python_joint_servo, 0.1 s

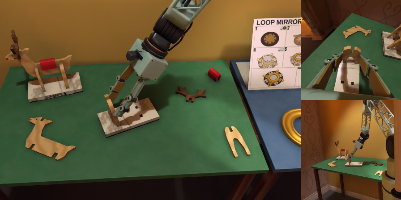R joints 46 52 97 69 36 -127, 785 -521 110, 56 22 -80, 35 -94 -1, 71. Torso joints 153. Camera 713 159 856, -5 -68 -73, -100 7 1
arm.servo_j([0.810, 0.913, 1.694, 1.209, 0.634, -2.211])
arm.gripper.move(0.071)
torso.move(0.153)

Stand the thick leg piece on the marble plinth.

arm.servo_j([0.819, 0.917, 1.706, 1.263, 0.645, -2.274])
arm.gripper.move(0.062)
